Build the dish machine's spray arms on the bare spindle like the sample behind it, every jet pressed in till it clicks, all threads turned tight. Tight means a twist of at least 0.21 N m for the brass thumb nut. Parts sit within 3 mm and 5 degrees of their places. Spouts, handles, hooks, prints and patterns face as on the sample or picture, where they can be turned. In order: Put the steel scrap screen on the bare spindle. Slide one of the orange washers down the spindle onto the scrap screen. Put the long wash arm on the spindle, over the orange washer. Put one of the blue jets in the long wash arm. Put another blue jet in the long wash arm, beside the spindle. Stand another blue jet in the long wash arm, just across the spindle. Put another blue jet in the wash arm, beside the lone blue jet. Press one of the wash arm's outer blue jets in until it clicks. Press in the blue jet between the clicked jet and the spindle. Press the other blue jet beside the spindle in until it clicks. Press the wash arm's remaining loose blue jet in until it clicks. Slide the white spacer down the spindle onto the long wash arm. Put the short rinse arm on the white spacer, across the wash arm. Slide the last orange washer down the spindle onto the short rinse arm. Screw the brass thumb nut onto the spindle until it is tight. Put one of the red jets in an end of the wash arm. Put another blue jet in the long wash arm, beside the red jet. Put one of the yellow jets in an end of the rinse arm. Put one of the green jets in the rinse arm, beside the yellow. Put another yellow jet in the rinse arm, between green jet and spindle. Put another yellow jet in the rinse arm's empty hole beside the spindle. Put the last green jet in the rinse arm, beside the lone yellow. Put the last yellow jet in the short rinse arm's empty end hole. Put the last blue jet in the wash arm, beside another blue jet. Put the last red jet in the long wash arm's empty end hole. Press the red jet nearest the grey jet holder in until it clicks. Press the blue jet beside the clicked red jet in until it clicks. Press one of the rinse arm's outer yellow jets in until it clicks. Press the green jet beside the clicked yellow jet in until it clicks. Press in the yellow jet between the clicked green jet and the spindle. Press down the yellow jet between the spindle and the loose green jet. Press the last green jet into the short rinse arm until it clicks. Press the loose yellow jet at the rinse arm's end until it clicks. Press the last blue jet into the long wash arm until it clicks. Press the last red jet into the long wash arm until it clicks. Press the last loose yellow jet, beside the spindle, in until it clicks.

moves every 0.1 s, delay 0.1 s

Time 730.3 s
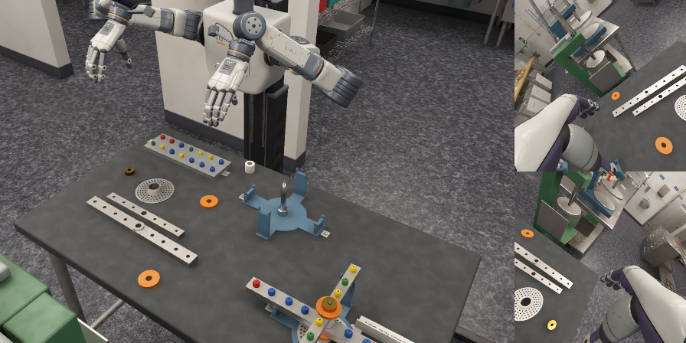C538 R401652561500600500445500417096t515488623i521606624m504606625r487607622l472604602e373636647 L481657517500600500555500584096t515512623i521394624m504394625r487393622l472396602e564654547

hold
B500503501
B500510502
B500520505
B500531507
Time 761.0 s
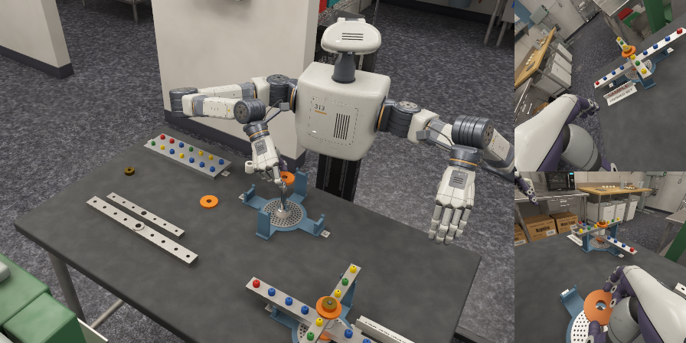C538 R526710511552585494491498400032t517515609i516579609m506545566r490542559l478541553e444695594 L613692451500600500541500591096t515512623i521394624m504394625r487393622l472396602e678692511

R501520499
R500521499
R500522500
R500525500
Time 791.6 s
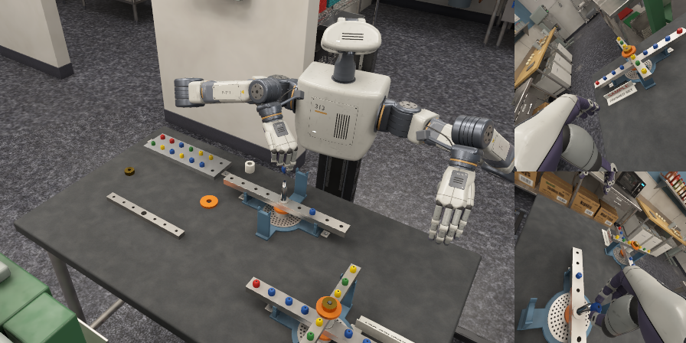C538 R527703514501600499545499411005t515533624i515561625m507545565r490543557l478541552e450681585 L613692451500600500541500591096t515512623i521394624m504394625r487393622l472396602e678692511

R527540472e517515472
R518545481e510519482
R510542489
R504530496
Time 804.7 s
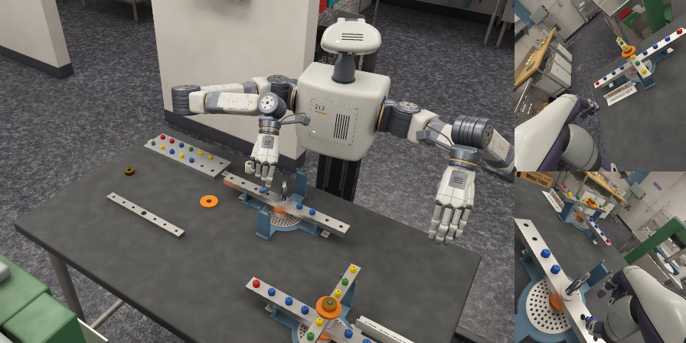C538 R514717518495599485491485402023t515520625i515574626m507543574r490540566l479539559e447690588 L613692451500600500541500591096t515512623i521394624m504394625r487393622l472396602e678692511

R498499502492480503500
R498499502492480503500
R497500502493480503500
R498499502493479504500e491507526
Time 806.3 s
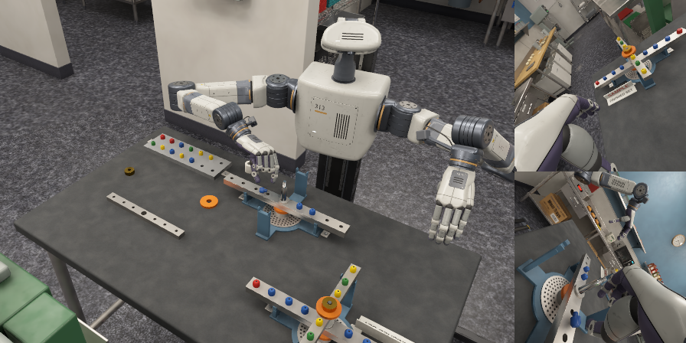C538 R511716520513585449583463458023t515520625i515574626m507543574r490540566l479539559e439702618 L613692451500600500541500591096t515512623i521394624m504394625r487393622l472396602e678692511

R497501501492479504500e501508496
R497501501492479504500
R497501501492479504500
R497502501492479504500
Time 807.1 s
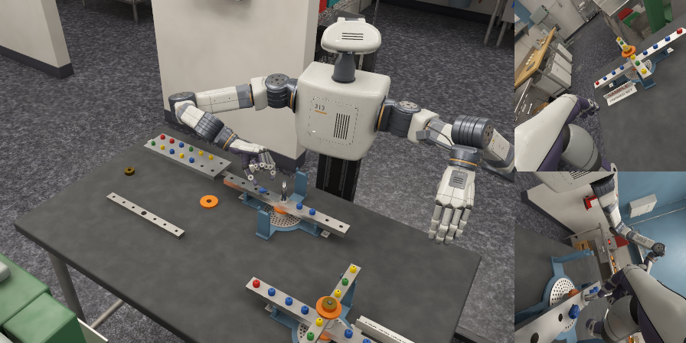C538 R510717521533577446594469514023t515520625i515574626m507543574r490540566l479539559e440710612 L613692451500600500541500591096t515512623i521394624m504394625r487393622l472396602e678692511

R497502500492480504500e505503481
R497502500492480504500
R497502500493479504500
R497501500493479504500
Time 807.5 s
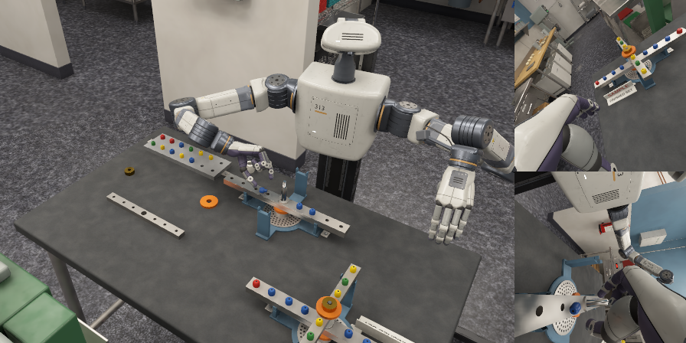C538 R509718521543574448588477541023t515520625i515574626m507543574r490540566l479539559e442712605 L613692451500600500541500591096t515512623i521394624m504394625r487393622l472396602e678692511

R498502500493480504500
R498502500492480505500
R498503500492480505500e507498481
R497502499492479504500
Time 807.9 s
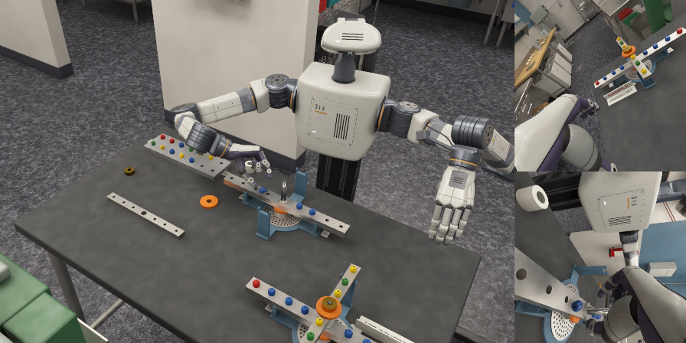C538 R508718521553572454575487565023t515520625i515574626m507543574r490540566l479539559e444713597 L613692451500600500541500591096t515512623i521394624m504394625r487393622l472396602e678692511

R497503499493480504500
R498505499494482504500
R498509500495486503500
R499509500497490502500
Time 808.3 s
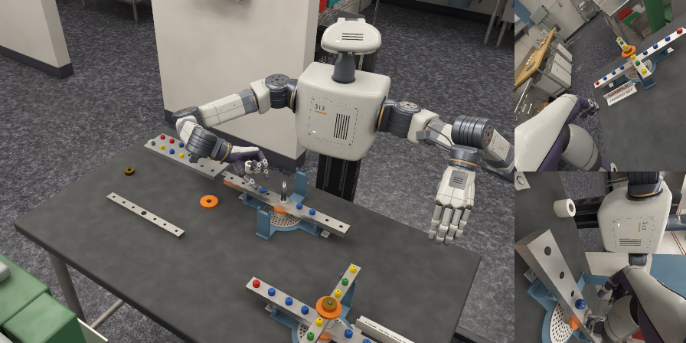C538 R508720521560571462556497583023t515520625i515574626m507543574r490540566l479539559e447712590 L613692451500600500541500591096t515512623i521394624m504394625r487393622l472396602e678692511

hold
hold
hold
R500501500500497500500
R500502499500494500500
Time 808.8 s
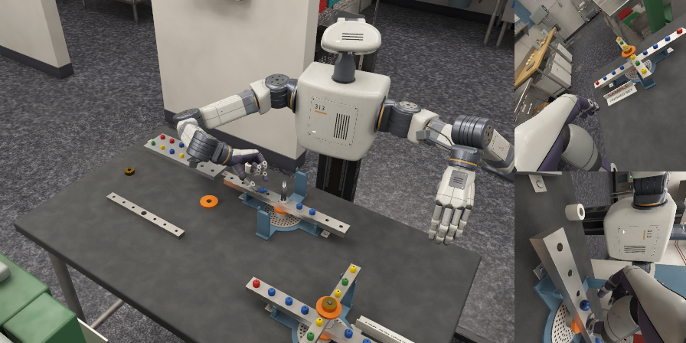C538 R508721521561571464551500586023t515520625i515574626m507543574r490540566l479539559e448713587 L613692451500600500541500591096t515512623i521394624m504394625r487393622l472396602e678692511

R500502499500491500500
R500502499500490500500e506496488
R500502499500490500500
R501502499500491500500
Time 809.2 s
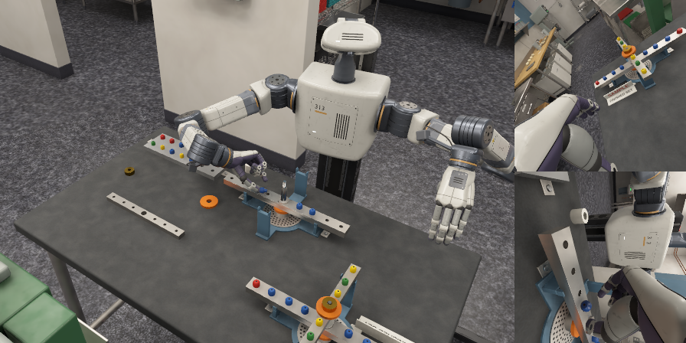C538 R508722521564571471542500591023t515520625i515574626m507543574r490540566l479539559e450713584 L613692451500600500541500591096t515512623i521394624m504394625r487393622l472396602e678692511

R501503499500491500500
R500503498500490500500
R500503498500490500500
R501502499500490501500
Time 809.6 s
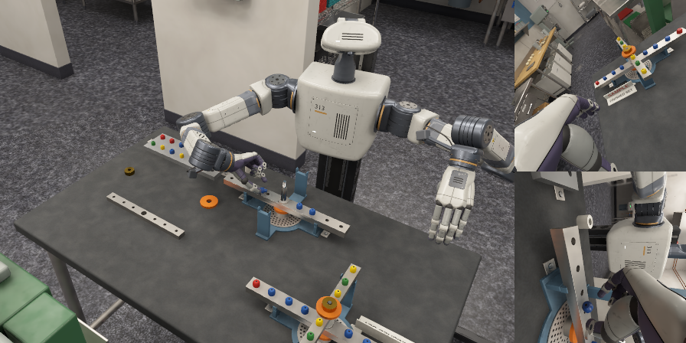C538 R508723521568570479530499595023t515520625i515574626m507543574r490540566l479539559e452712580 L613692451500600500541500591096t515512623i521394624m504394625r487393622l472396602e678692511

R501503499500491501500e504491493
R501505499500492500500e502486494
R500509499500495500500e500490498
R500511500e500498499
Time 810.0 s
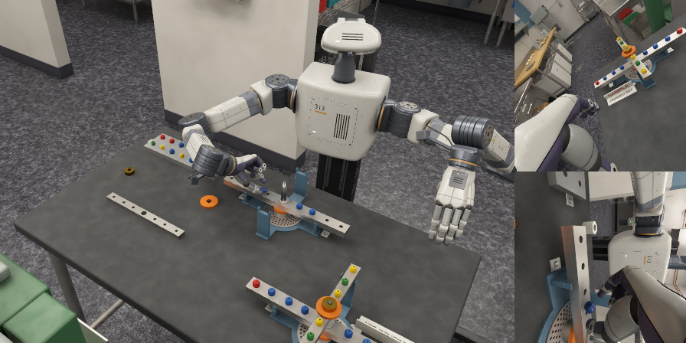C538 R508724521570571487519500598023t515520625i515574626m507543574r490540566l479539559e454710576 L613692451500600500541500591096t515512623i521394624m504394625r487393622l472396602e678692511

R499509500
hold
R500500500
hold
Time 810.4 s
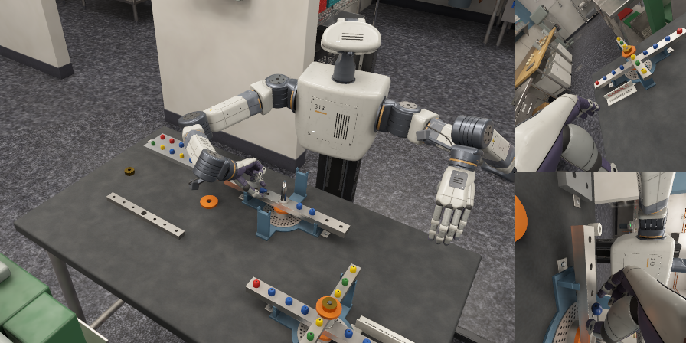C538 R508727521570571489517500599023t515520625i515574626m507543574r490540566l479539559e454709576 L613692451500600500541500591096t515512623i521394624m504394625r487393622l472396602e678692511

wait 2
Rt500507500i500494500
hold
Rt500507500i500494500
Rt500506500i500493500
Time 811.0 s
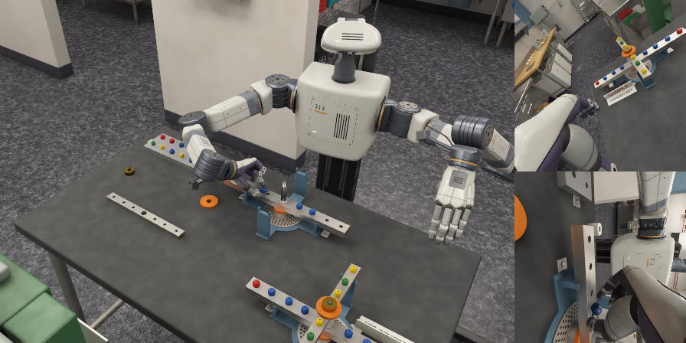C538 R508727521570571488517500599016t515525625i515570626m507543574r490540566l479539559e454709576 L613692451500600500541500591096t515512623i521394624m504394625r487393622l472396602e678692511

Rt500505500i500494500
Rt500505500i501493500
Rt500505500i501493500
Rt500506500i501493500
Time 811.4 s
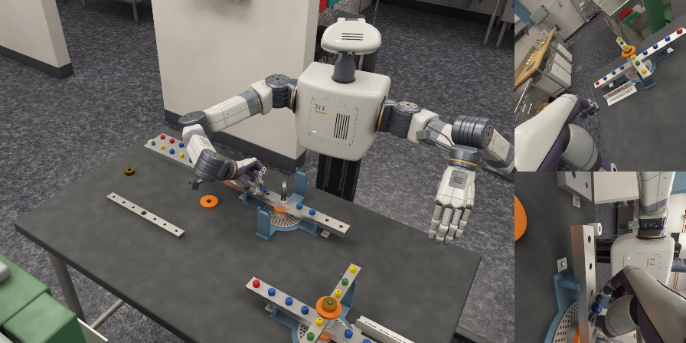C538 R508727521570571488517500599007t515531625i515563626m507543574r490540566l479539559e454709576 L613692451500600500541500591096t515512623i521394624m504394625r487393622l472396602e678692511

Rt500504498i500495498m500500499
Rt501508497i501492497m500500497r500500497l500500498
R500500500
R500496500t501511497i502490497m500500497r500500497l501500497
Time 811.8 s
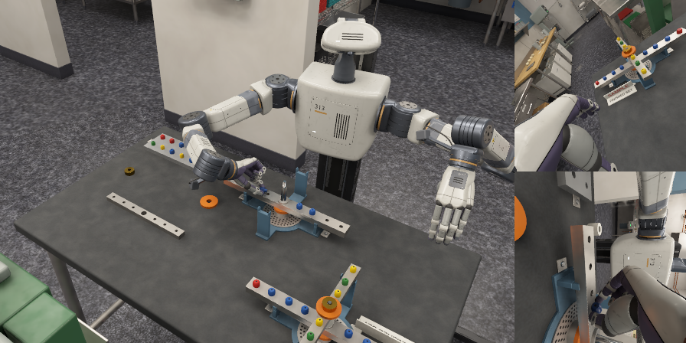C538 R508727521570571488517500599005t515532625i515560626m507544573r490540565l479539559e454709576 L613692451500600500541500591096t515512623i521394624m504394625r487393622l472396602e678692511

R500490500m500500497r500500497
R500482500m500500497r500500497l501500498e500489498
R500478500m500500497r500500497l500500498e499482499
R501482500504503501500
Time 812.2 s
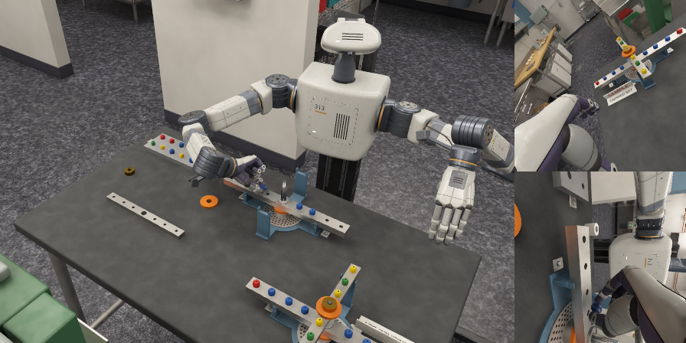C538 R508724521570571488517500599004t515532624i516560626m507544570r490540561l479539556e454708576 L613692451500600500541500591096t515512623i521394624m504394625r487393622l472396602e678692511

R501489500508507503500t501510498m500500497r500501498l500501498
R502495499512511504500
R502497499514514505500
R502499499515515505500m500501498r499501499l500501499
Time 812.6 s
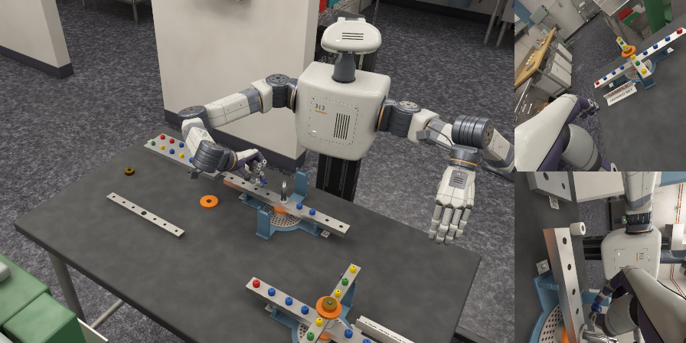C538 R508719521567574489524492597004t515532625i516560626m507544566r491541559l479540553e454703575 L613692451500600500541500591096t515512623i521394624m504394625r487393622l472396602e678692511

R502499499516515505500
R502499499516514505500
R503499498516514505500e498493503
R503500498515515505500
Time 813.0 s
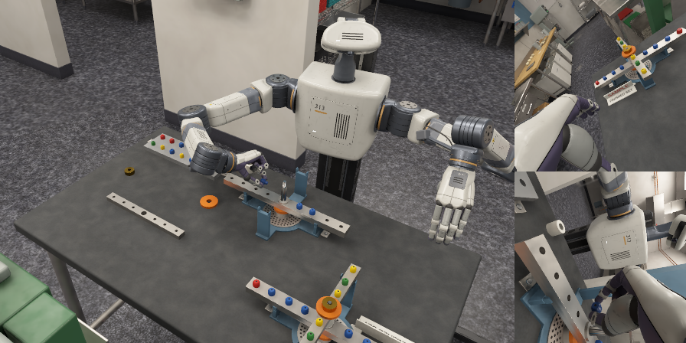C538 R509719521560579493543475587005t515532625i516560626m507545565r490541558l478541553e454703576 L613692451500600500541500591096t515512623i521394624m504394625r487393622l472396602e678692511

R502499499515515505500
R502500499516515505500
R502500499516515506500
R502500498516515506500
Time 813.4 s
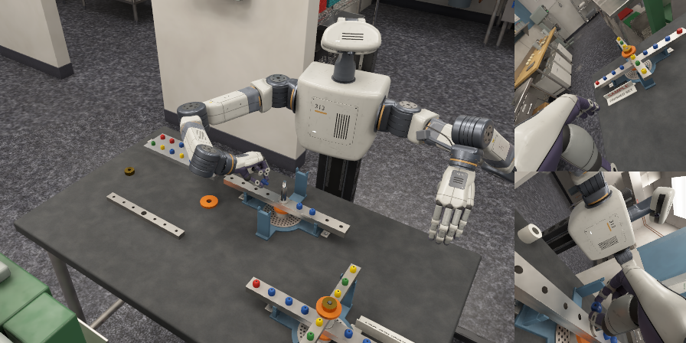C538 R510719520554584499560462570005t515532625i516560626m507545564r490541558l478541553e453701577 L613692451500600500541500591096t515512623i521394624m504394625r487393622l472396602e678692511

R502500499515514505500
R502500499515514505500
R502501499515514505500
R502501498515515505500e497502504
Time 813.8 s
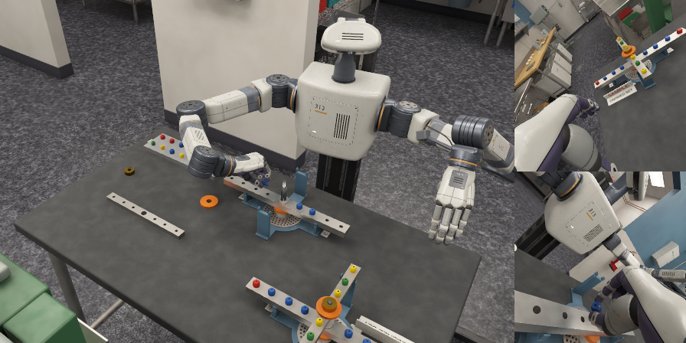C538 R510719520549587507574454548005t515532625i516560626m507545564r490541558l478541553e452700578 L613692451500600500541500591096t515512623i521394624m504394625r487393622l472396602e678692511

R501501498516515505500e497505505
R501501498516515505500e498510503
R502501498516515505500e498511504
R502502498515515506500e498512504
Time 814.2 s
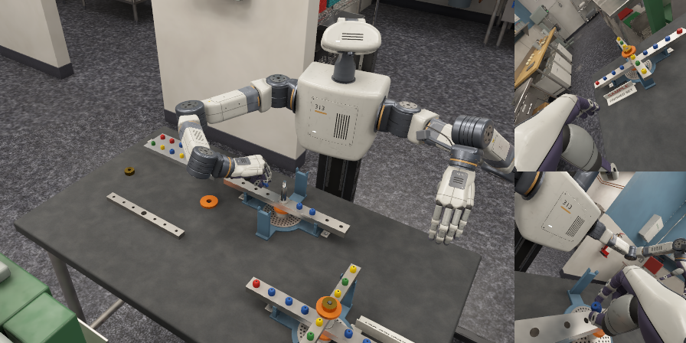C538 R511719520546587516584451523005t515532625i516560626m507545564r490541558l478541553e451702580 L613692451500600500541500591096t515512623i521394624m504394625r487393622l472396602e678692511

R502502498515515506500
R501502499516514506500
R502501499516514505500e497504506
R501501498515515505500
